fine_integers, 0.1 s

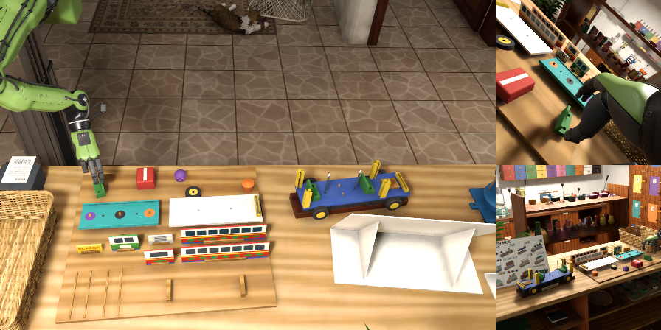R 211 -461 95, 1 -11 -99, 34 -94 11, 71, tips 15 4 124, 24 90 126, 7 90 125, -10 40 66. Base. Camera 589 -1483 1172, 7 70 -72, 100 -5 4
21123,-46111,9480,29823,5180,-194,7103,1507,386,12438,2410,8968,12553,680,9010,12518,-1017,4014,6588,0,0,0

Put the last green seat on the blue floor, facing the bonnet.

20908,-46850,8527,29942,5280,-201,7123,1516,402,12440,2405,8905,12551,677,9027,12519,-1017,4020,6573,-2,0,-1
